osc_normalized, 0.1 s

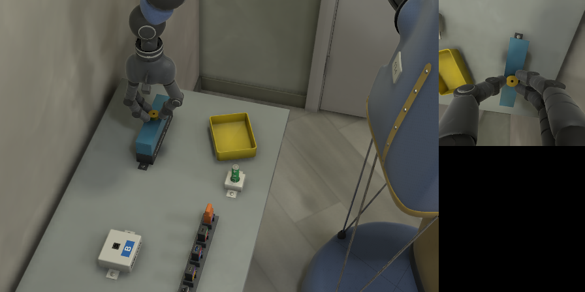R 696 -109 896, 0 0 -100, 98 -21 0, 16, tips 0 -22 177, 15 16 178, -15 16 178. Camera 674 1102 2117, -7 -66 -74, -100 9 2

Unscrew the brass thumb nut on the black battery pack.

[0.000, -0.001, 0.005, 0.000, 0.000, 0.000, 0.76, 0.000, -0.009, -0.001, 0.000, 0.009, 0.001, 0.000, 0.014, 0.001]
